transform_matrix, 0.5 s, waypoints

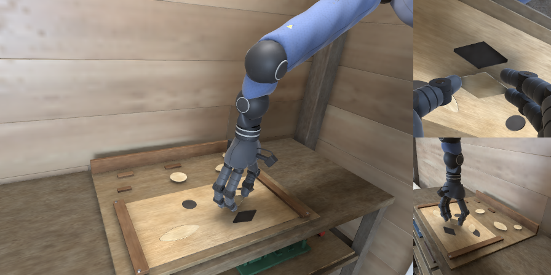R 576 -12 63, 1 0 -100, -28 96 0, 56, tips 0 -40 176, 15 34 177, -15 44 179. Camera 125 403 499, 76 -51 -41, -52 -85 9
matrix: -0.961 -0.277 0.008 0.576 -0.277 0.961 -0.003 -0.012 -0.007 -0.005 -1.000 0.063; gripper: 0.056; thumb: 0.000 -0.040 0.176; index: 0.015 0.034 0.177; middle: -0.015 0.044 0.179

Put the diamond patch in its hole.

matrix: -0.958 -0.285 0.007 0.540 -0.285 0.958 -0.002 -0.024 -0.007 -0.004 -1.000 0.045; gripper: 0.043; thumb: 0.000 -0.038 0.176; index: 0.015 0.036 0.178; middle: -0.015 0.038 0.178
